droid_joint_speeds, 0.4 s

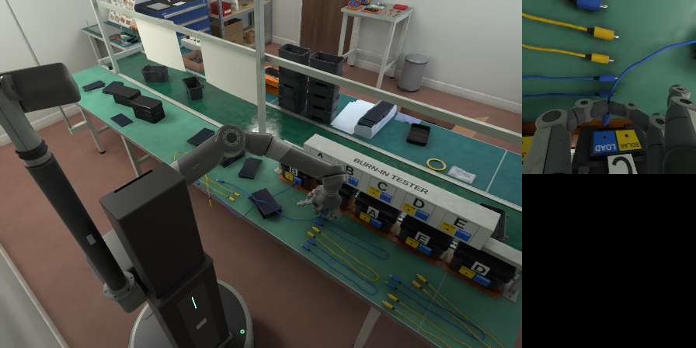R joints 96 70 -52 67 -91 -84 47, -263 -626 797, 15 -13 -98, 99 9 14, 0, tips 0 -13 159, 30 107 171, 0 7 161, -30 94 177. Torso joints 704. Base. Camera -714 204 1868, 52 -53 -68, -73 -68 -3

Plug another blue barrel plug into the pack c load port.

[0.01, 0.01, 0.00, -0.03, 0.00, -0.01, 0.03, 1.00, 0.000, 0.000, 0.000, 0.000, 0.000, 0.000, 0.000, 0.000, 0.000, 0.000, 0.003, -0.003, 0.000, 0.000, 0.000, 0.000]
